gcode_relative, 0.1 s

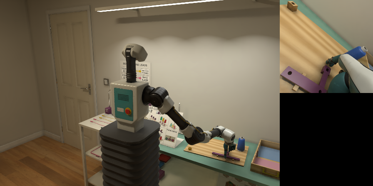R 474 -527 31, 0 0 -100, 100 1 0, 96, tips 15 -11 123, 24 105 125, 6 105 125, -10 40 66, -22 39 59. Base. Camera -1132 -771 912, 82 51 -26, 53 -85 -2

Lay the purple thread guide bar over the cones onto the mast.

G4 P0
